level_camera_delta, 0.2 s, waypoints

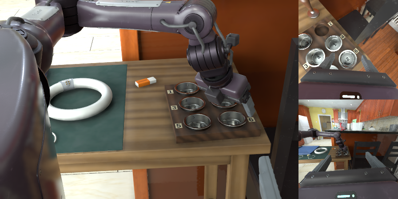R 164 273 319, 9 7 99, 99 -12 -8, 110. L 175 525 848, 36 84 40, 74 0 -67, 86. Camera 596, -3 51 86, 100 5 0

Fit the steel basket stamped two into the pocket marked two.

R500500500500500500500 L500506500
